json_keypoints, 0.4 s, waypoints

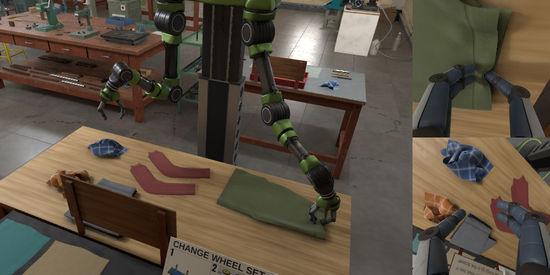R 405 -385 1068, 0 0 -100, -66 75 0, 56, tips 0 -37 146, 12 36 146, -12 36 147. L 451 663 820, 0 -8 -100, 3 100 -8, 17, tips 0 16 146, 12 -18 146, -12 -18 146. Base. Camera 1544 541 1832, -79 -30 -53, -37 93 3
{"right": {"points": [405.0, -384.9, 1188.1, 430.4, -413.2, 1068.2, 380.2, -356.6, 1068.1], "thumb": [0.0, -36.8, 145.8], "index": [11.5, 35.8, 146.4], "middle": [-11.5, 36.0, 146.6]}, "left": {"points": [451.0, 672.6, 939.3, 451.4, 681.0, 818.2, 450.4, 644.7, 821.2], "thumb": [0.0, 15.7, 146.1], "index": [11.5, -18.0, 146.1], "middle": [-11.5, -17.8, 146.4]}, "base": [0.0, 0.0, 0.000]}

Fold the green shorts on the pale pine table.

{"right": {"points": [405.4, -384.5, 1188.1, 430.9, -413.0, 1068.1, 380.5, -356.1, 1068.0], "thumb": [0.0, -37.5, 145.2], "index": [11.5, 36.6, 146.3], "middle": [-11.5, 36.1, 146.7]}, "left": {"points": [450.5, 671.7, 935.2, 450.6, 667.5, 814.8, 450.1, 647.7, 817.2], "thumb": [0.0, 9.2, 145.1], "index": [11.5, -11.6, 146.7], "middle": [-11.5, -12.4, 146.5]}, "base": [0.1, -0.1, 0.000]}
